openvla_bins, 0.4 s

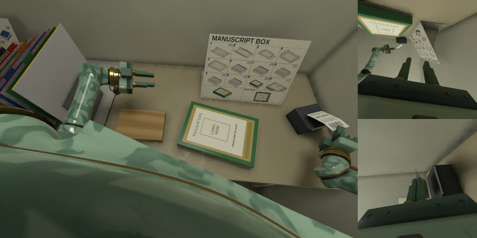R 607 42 574, 60 -63 48, 7 65 76, 0. L -112 -158 613, 94 0 33, -9 -97 25, 32. Base. Camera 1477, 0 -45 -89

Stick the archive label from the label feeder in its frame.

74 104 92 102 131 82 0 128 128 128 128 128 128 75 128 128 128
